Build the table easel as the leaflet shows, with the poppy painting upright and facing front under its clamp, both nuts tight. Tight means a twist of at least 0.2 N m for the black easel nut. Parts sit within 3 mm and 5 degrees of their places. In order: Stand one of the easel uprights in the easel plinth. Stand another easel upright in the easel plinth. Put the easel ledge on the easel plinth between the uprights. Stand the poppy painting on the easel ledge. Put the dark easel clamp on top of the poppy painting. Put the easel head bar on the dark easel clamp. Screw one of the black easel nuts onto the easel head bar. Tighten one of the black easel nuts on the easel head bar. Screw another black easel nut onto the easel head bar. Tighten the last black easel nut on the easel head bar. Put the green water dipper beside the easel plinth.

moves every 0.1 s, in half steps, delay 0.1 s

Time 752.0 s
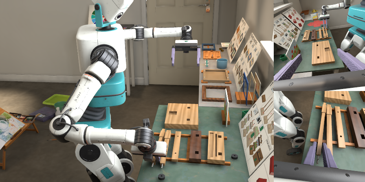C522 R513697534516576563597498478013e429643509 L563643680486550414401500516128e497610743

hold
R492500502
R486500503500500500510
R490500502500500500509
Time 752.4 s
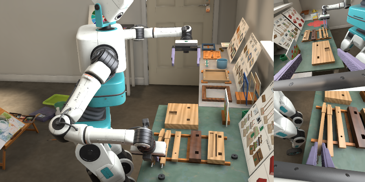C522 R511697534516576563597498478013e428643510 L563643680486550414401500516128e497610743

hold
hold
hold
hold
R500496500
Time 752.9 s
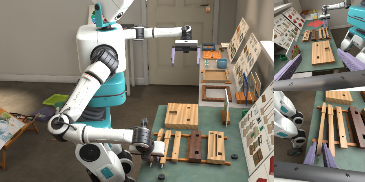C522 R511697534516576563597498478022e428643510 L563643680486550414401500516128e497610743

R500482500
R501466504500500500508
R505460530
R512464557
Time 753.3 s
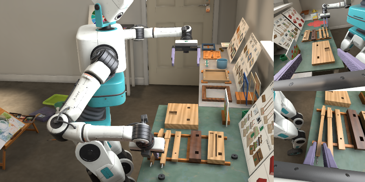C522 R512690537516576563597498478022e427642509 L563643680486550414401500516128e497610743

R516474576
R521482586
R521486586
R518486576
